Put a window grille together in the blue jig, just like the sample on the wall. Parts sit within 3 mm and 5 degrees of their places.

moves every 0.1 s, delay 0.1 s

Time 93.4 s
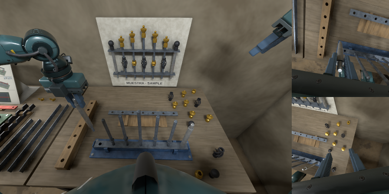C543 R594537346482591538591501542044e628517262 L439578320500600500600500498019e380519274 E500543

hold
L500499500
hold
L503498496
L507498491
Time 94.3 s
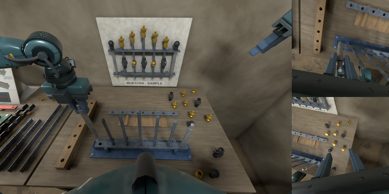C543 R594537346482591538591501542044e628517262 L446578312500600500600500499019e381518275 E500543

L506508491
L503506496
L501503499
hold
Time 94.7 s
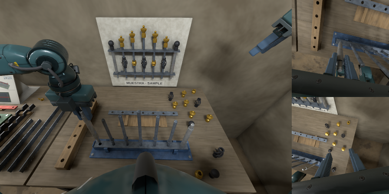C543 R594537346482591538591500542044e629517262 L448581309499600499600501499019e382519277 E500543

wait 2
L500500499
L500501499
L500503498
L500503498
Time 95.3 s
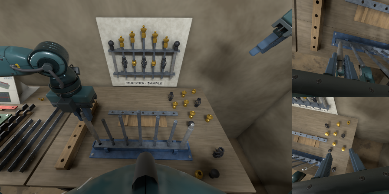C543 R594537346482591538591501542044e628517262 L448582309499600499600501499019e382519277 E500543

L500503499
L500503499
L500503499
L501503499
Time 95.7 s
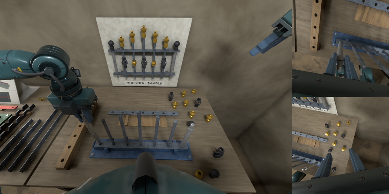C543 R594537346482591538591501542044e628517262 L448584309499600499600501499019e381520277 E500543

L501504500
L500504500
L500504500
L500504500
